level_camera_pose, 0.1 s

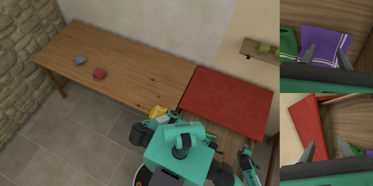R 696 1499 420, 35 65 68, -30 76 -58, 60. L 475 1713 437, 1 100 0, -46 0 -89, 56. Base. Camera 2385, -3 85 52, 100 4 0
R674875355535565568470576442060 L619928359501600500454500411056 B500500500

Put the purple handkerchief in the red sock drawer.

R674875355535565567470576442060 L617925360498600495454495412045
